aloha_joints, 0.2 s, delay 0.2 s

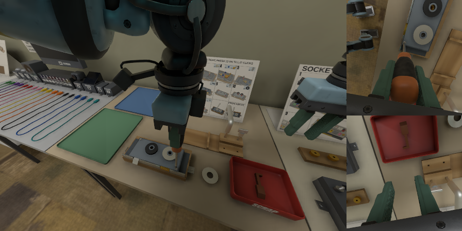R joints 138 67 -74 121 -68 112 -101, 393 -322 208, 0 0 -100, 34 94 0, 32. L joints 168 9 -107 101 -46 76 151, 392 -22 215, 0 0 -100, 95 -32 1, 29. Torso joints 330. Base. Camera 223 -4 419, 76 -4 -65, -5 -100 0
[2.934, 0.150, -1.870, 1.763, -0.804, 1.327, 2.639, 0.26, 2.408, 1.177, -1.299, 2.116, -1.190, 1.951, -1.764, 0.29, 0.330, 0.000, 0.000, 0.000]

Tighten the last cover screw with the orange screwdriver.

[2.910, 0.152, -1.858, 1.774, -0.833, 1.325, 2.834, 0.00, 2.409, 1.177, -1.299, 2.116, -1.190, 1.951, -1.765, 0.29, 0.330, 0.000, 0.000, 0.000]
